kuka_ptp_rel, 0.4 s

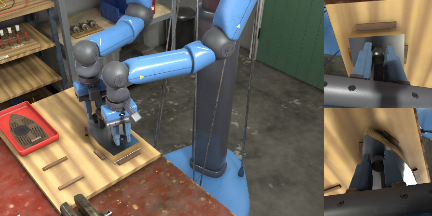R joints -7 -3 101 0 -97 -53, 414 -177 865, 0 0 -100, -86 51 0, 23. L joints -32 16 77 0 -93 -89, 465 -23 864, 0 0 -100, 86 -52 0, 23. Torso joints 784. Base. Camera 1129 570 1623, -67 -45 -59, -55 84 -1

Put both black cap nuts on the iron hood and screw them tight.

R: PTP_REL {A1 -0.56, A2 -0.40, A3 0.39, A4 -0.05, A5 0.03, A6 26.79}
R: GRIP(14.9)
L: PTP_REL {A1 -0.10, A2 0.64, A3 -0.93, A4 0.06, A5 0.34, A6 -25.71}
L: GRIP(14.9)
